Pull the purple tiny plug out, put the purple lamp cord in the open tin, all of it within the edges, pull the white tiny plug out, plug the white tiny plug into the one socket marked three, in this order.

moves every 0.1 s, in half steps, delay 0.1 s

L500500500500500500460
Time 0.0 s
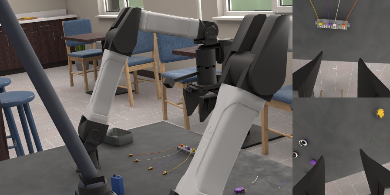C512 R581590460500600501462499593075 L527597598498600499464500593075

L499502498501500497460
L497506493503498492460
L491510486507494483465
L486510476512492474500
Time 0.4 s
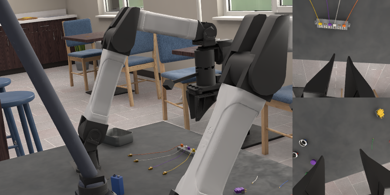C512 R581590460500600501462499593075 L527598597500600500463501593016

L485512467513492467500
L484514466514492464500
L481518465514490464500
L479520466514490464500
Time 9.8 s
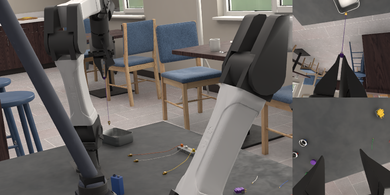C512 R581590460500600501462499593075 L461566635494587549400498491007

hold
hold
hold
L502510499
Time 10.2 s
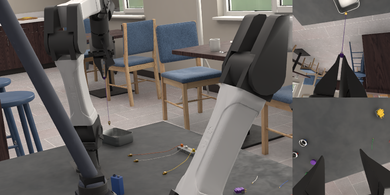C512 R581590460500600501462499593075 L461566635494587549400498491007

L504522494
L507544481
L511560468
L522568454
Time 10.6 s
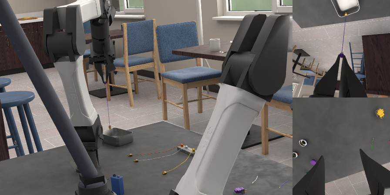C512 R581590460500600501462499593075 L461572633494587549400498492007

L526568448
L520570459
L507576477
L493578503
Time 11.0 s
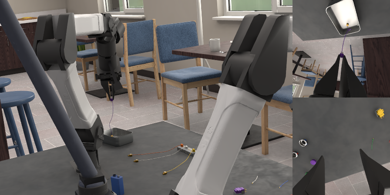C512 R581590460500600501462499593075 L465586625495587549400499492007

L483578521
L478578528
L477578526
L479574517
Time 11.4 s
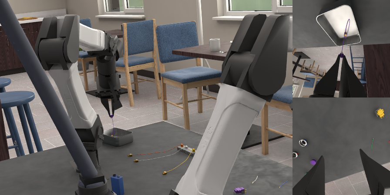C512 R581590460500600501462499593075 L463599629495587549400499492007

L484566508
L489558501
L493552499
L496540497
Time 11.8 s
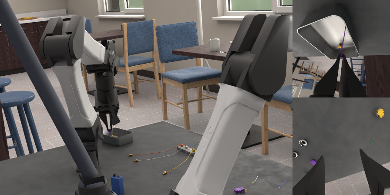C512 R581590460500600501462499593075 L460610631494587549400498491007

L496528497
L498520492
hold
hold
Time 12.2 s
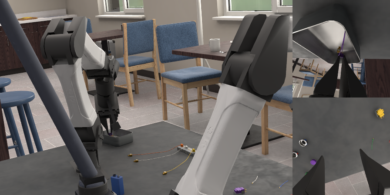C512 R581590460500600501462499593075 L460613633495585552400499491007

hold
L496518482492502502506
hold
L499516483
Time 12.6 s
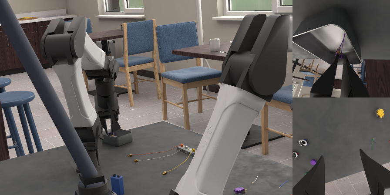C512 R581590460500600501462499593075 L459613633494585552400499491013

hold
hold
hold
L500504476
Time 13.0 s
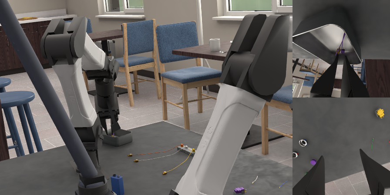C512 R581590460500600501462499593075 L460613633495585552400499491013

L501492469
L508474456491504500500
L522460458496510500500
L549462472500522500500
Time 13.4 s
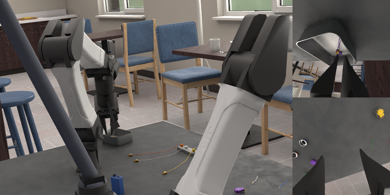C512 R581590460500600501462499593075 L460611627495587548400498493013

L567478483502532499500
L583494483501538497500
L587500478499540498500
L591502472500542500500
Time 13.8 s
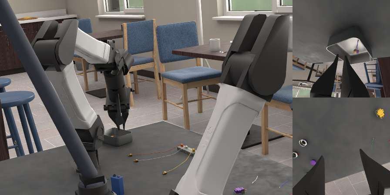C512 R581590460500600501462499593075 L473608623506587548401499514013

L590500466500542500500
L586500457499542498500
L581498452499540498500
L579498447499540498500
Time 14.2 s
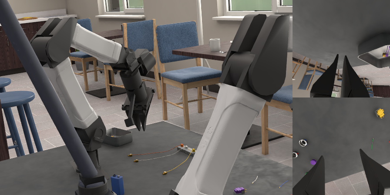C512 R581590460500600501462499593075 L489608616519588544409499540013

L578496441499542498500
L573496434501542497500
L569500427501542497500
L564502425500540500500
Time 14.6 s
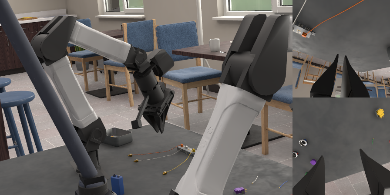C512 R581590460500600501462499593075 L502608604530588537423500564013

L562504426500540500500
L560506436500540500500
L557510448499538498500
L547510464499532498500
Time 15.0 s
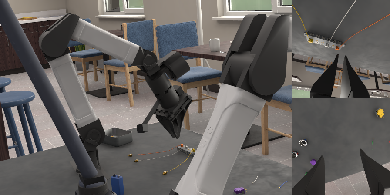C512 R581590460500600501462499593075 L513609591539588528442500581013

L533508476499524498500
L520504486
hold
hold
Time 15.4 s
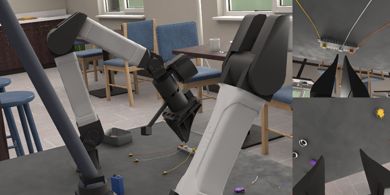C512 R581590460500600501462499593075 L518611587542588522453500588013

hold
L506508499500502500500
L506514499
L504514498
L499508498500502500500
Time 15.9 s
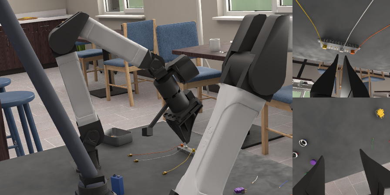C512 R581590460500600501462499593075 L519612587542588522453500588013

hold
L498504496
hold
L498508496
L498512496
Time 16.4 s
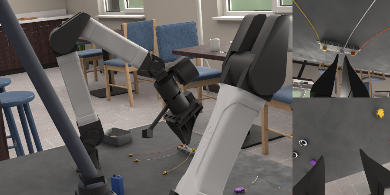C512 R581590460500600501462499593075 L519613587543588522453500588013

L498516496
L498516496
L500512496
hold
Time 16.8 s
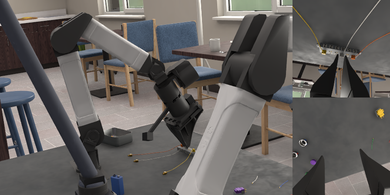C512 R581590460500600501462499593075 L519615587543588522454500589013

hold
hold
L497502504500500500497
L496502506
L499502503500500500497
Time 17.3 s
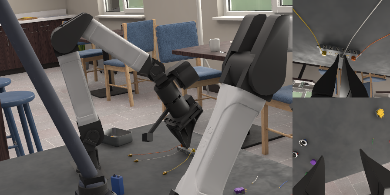C512 R581590460500600501462499593075 L519615587543588522454500589010

hold
L501500502
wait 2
L501494502
L501486502
L502480499
L502474499
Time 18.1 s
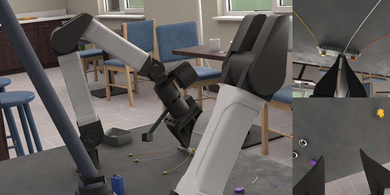C512 R581590460500600501462499593075 L519615587542588522454500589007

L501478502501500497500
hold
L500494500
hold
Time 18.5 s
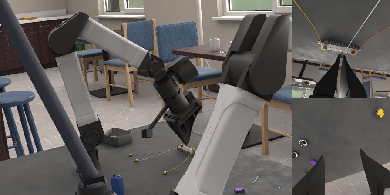C512 R581590460500600501462499593075 L519612587543587522454500589007

hold
hold
L506502488503500501500
L508508480
L507508481
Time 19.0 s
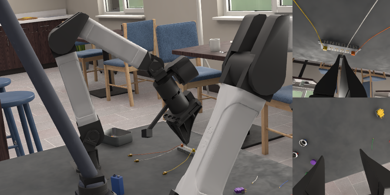C512 R581590460500600501462499593075 L519612587543587522454500589007

L505504491502500499500
hold
hold
hold
